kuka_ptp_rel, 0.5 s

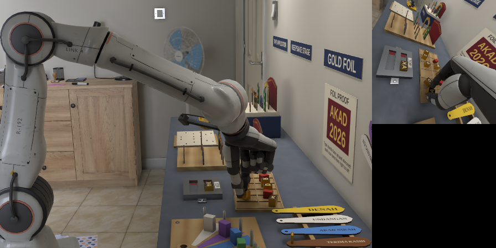R joints 13 3 114 31 53 -93, 591 8 858, 4 4 -100, 79 62 5, 2, tips 21 49 176, 25 82 178, 9 64 89, -14 60 80, -31 59 72. Torso joints 320. Base. Camera 86 -990 1298, 33 92 -23, 94 -34 -3

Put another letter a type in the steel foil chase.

PTP_REL {A1 -6.75, A2 -6.43, A3 6.83, A4 -14.15, A5 -20.86, A6 48.02}
GRIP(0.0)
SET_ring({ring_x 0.0, ring_y 0.6, ring_z -1.0})
